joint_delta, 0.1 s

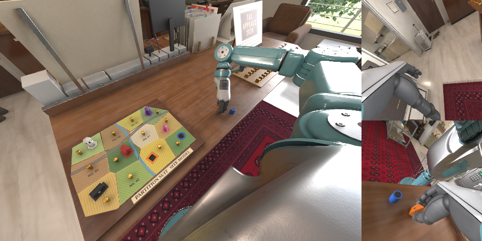R joints 90 80 -82 94 118 -101 -121, 388 -432 33, 0 0 -100, -71 71 0, 17, tips 15 29 125, 24 61 126, 7 61 126. L joints 119 145 -35 119 104 -114 13, 95 539 309, 0 0 -100, -78 -63 0, 96, tips 15 12 123, 21 -106 124, 4 -106 125. Torso joints 154. Base. Head -39 52. Camera 198 -48 438, 48 -39 -78, -63 -78 0

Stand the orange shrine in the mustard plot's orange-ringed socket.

R500500500500500500500484t502514496i499494498m499496497 B500500500
